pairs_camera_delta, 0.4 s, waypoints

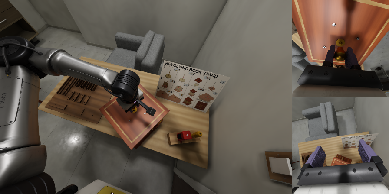R 117 -349 221, 19 -20 96, 95 27 -14, 94. L -61 41 473, 0 45 89, -73 61 -31, 31. Base. Head 17 63. Camera 766, 0 -45 -89

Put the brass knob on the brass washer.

R: position x=+0 y=+0 z=+0 | L: position x=+0 y=+3 z=+5 grip=-30
